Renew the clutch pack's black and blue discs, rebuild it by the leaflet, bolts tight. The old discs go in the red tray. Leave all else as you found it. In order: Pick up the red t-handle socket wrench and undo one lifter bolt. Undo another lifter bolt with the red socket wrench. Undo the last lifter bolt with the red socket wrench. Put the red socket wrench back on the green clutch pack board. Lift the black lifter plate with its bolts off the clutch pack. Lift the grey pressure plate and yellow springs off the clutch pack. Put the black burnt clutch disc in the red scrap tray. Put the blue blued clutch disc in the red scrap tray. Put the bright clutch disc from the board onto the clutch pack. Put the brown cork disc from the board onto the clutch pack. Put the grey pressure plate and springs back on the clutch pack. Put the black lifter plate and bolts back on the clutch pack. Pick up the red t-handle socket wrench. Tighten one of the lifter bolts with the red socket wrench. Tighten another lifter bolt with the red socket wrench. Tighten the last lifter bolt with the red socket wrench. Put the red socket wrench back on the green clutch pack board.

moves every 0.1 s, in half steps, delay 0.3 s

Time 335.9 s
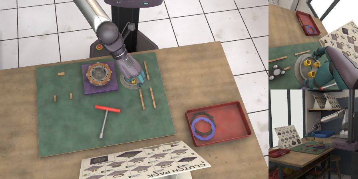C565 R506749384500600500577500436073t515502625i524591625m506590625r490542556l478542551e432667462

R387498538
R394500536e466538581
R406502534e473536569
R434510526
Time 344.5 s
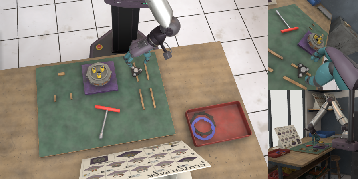C565 R515759405499600500402499481053t515513625i523581625m506581625r490540566l479539560e496639445

hold
hold
hold
hold
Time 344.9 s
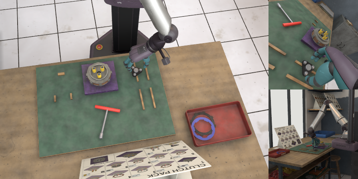C565 R515768405499600500402499481053t515513625i523581625m506581625r490540566l479539560e497645439

hold
hold
R496498502
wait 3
R499514502
R500528500
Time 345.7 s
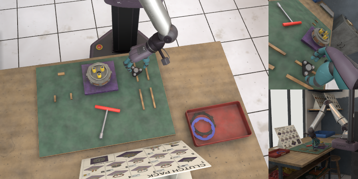C565 R515768405499600500402499481053t515513625i523581625m506581625r490540566l479539560e497645438

R500540500
R500540500
R499528502
hold
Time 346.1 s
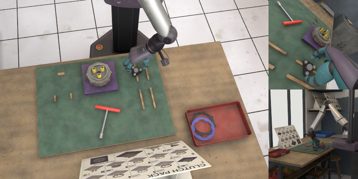C565 R515771405499600500402499481053t515513625i523581625m506581625r490540566l479539560e497646437

R499504502
Rt500501500i500494500m500494500
Rt500502500i500498500m500497500
Rt500506500i500498500r500500499l500500499
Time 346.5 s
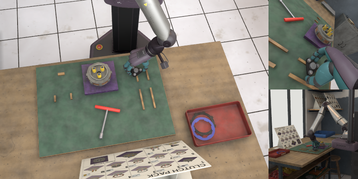C565 R515775405500600500402500481053t515513625i523581625m506581625r490540566l479539560e499650434

Rt500511499i500498500m500498499r500500497l500500497
Rt501514498i500495500m500496499l501500497
Rt501512498i500495499r500500497
Rt501513498i500492499m500493499r500500497l501501497
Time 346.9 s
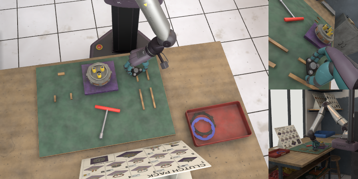C565 R515776405500600500402500481049t515515625i523579625m506579625r490540566l479539559e499650434

hold
Ri499492499r500500497
Rr500500497l500500498
hold
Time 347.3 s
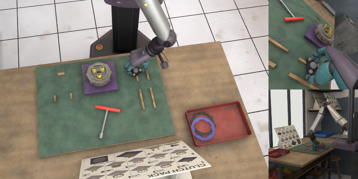C565 R515776405500600500402499481046t515517624i524579625m506578625r490540562l479539556e499650434

Rr500501497l500500498
hold
R499482502
R499454502r500501499l500501499
R496418502e477448549
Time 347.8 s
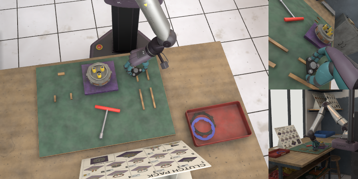C565 R515776405499600500402499481046t515517624i523578625m506578625r490540558l479540553e499650434

R492386501e471430572
R470378496500490500500r499501499l500501499e460422592
R437386489500478500500
R397414479500462500500
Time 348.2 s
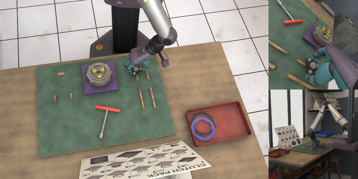C565 R515770405499600500402499481046t515517624i523578625m506578625r490541557l479541552e498646438

R363448474500450500500
R345474470500444500500e444462589
R344490471499444502500e447476573
R362498475499450502500
